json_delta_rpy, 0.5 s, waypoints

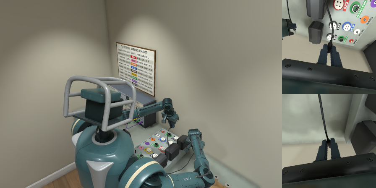R 635 -85 907, 38 8 -92, -22 98 0, 11. L 586 89 1043, 30 0 -95, -4 100 -1, 11. Base. Camera -210 -519 1779, 58 68 -44, 76 -65 -2

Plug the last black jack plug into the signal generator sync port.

{"right": {"position": {"x": -23.8, "y": -25.7, "z": 89.4}, "rotation": {"roll": 0.6, "pitch": -1.4, "yaw": -2.9}, "grip": 0.00}, "left": {"position": {"x": -8.3, "y": 25.6, "z": 15.6}, "rotation": {"roll": -0.1, "pitch": -2.7, "yaw": 0.0}, "grip": 0.00}, "base": {"forward": 0.0, "left": -0.1, "turn_left": 0.0}}
